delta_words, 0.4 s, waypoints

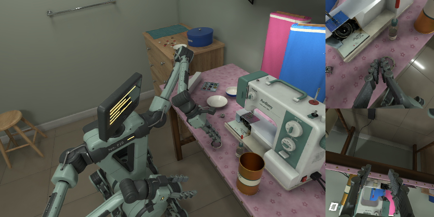R -2 712 434, 77 55 33, -39 0 92, 55. L 145 659 620, 55 82 -15, -25 0 -97, 6. Camera 1445, -8 60 80, 99 14 0

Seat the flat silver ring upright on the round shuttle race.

L up 10 tipaway 0 close 6
